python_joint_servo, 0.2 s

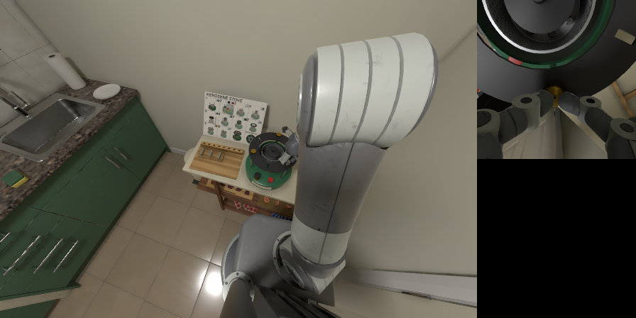R joints -48 19 -49 128 8 47 21, 467 21 1052, 2 -2 -100, 66 -75 2, 4, tips 0 -15 172, 30 98 175, 0 12 175, -30 98 175. Torso joints 853. Base. Camera 7 173 1709, 53 12 -84, 23 -97 0
arm.servo_j([-0.839, 0.324, -0.859, 2.232, 0.138, 0.825, 0.372])
arm.gripper.move(0.004)
arm.move_thumb(0.000, -0.015, 0.172)
arm.move_index(0.030, 0.098, 0.175)
arm.move_middle(0.000, 0.012, 0.175)
arm.move_ring(-0.030, 0.098, 0.175)
torso.move(0.853)
base.move(0.000, 0.000, 0.000)

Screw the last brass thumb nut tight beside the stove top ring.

arm.servo_j([-0.917, 0.372, -0.949, 2.230, 0.201, 0.843, 0.702])
arm.gripper.move(0.000)
arm.move_thumb(0.000, 0.002, 0.164)
arm.move_index(0.030, 0.098, 0.176)
arm.move_middle(0.000, -0.018, 0.158)
arm.move_ring(-0.030, 0.098, 0.176)
